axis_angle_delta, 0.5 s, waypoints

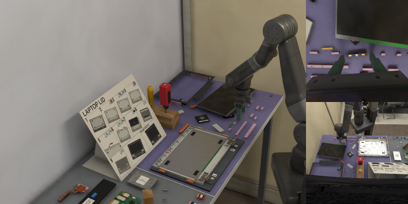R 409 233 27, 0 0 -100, 91 -40 0, 67. Base. Camera -1283 527 1142, 85 7 -52, 4 -100 -7

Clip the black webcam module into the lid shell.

position: 0.0 0.1 -0.4; rotation: -0.74 0.68 0.03 0.1; gripper: 6.2
base: 0.0 0.0 0.0
